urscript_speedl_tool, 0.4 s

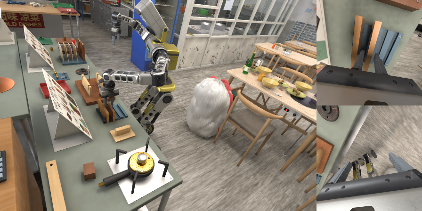R -297 528 1641, 0 100 0, 13 0 99, 110. L -205 717 950, 0 100 0, 83 0 55, 29. Base. Camera 1603, 9 58 81, 99 -16 0

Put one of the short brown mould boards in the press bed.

speedl(in_tool([0.000, 0.000, 0.000, 0.00, 0.00, 0.00]), a=5) # right
rq_move(0) # right
speedl(in_tool([0.000, 0.000, 0.022, 0.00, 0.00, 0.00]), a=5) # left
rq_move(189) # left
set_base([0.000, 0.000, 0.000])
